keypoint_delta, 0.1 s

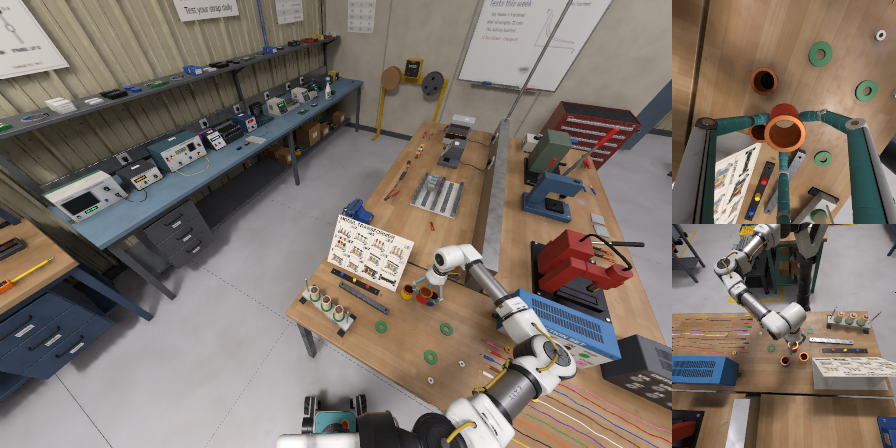R 408 979 476, 0 100 0, -63 0 -78, 52, tips 0 -31 198, 29 16 199, -30 16 199. Base. Camera 1137, -1 73 68, 100 1 0

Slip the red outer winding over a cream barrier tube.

R427493505491499489509499512t500511497i481492495m520489495 B500500500
